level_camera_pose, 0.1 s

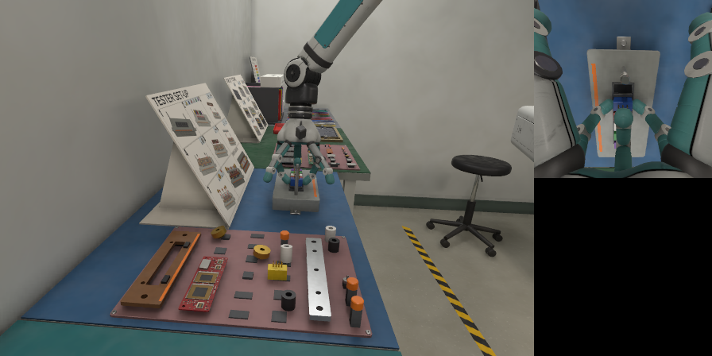R 79 274 793, -3 98 -18, -54 14 83, 92, tips 0 -119 127, 110 -36 130, 12 19 147, 13 -17 93, -22 -7 147. Camera 322, 1 32 95, 100 -2 0
R520568448497598482446514583092t500500500i500500500m500500500r500500500l500500500

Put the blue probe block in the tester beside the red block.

R520569448497598482446514583089i502500499m497497498l504502499
